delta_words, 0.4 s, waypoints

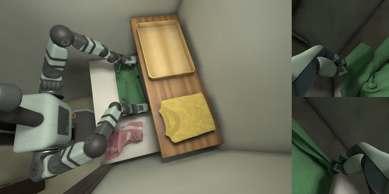R 93 927 230, 34 94 7, 92 -34 20, 0, tips 12 30 105, 19 39 105, 3 40 105, -10 38 102. L 14 889 530, 33 94 8, -92 34 -20, 0, tips 11 -31 106, 19 -39 105, 2 -39 106, -11 -38 102. Base. Camera 965, 9 94 32, 99 -10 0

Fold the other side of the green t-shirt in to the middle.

R left 8 down 2 near 2t503521492i497490495m501494497r500501500 L left 28 down 10 near 6 tipaway 0t504477491i496510495m502506497r500500500 B500500500
